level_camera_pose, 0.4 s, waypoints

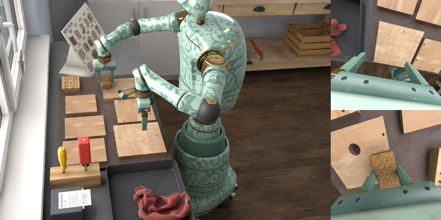R -248 1148 1789, 2 100 0, -98 2 -20, 54. L -38 1023 1315, 0 100 0, -19 0 98, 110. Base. Camera 1215, 3 59 80, 100 -6 0
R438787697502600500402502480054 L491756579500600500481500598110 B500500500

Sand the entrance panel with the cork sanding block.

R441791698506600500402506480044
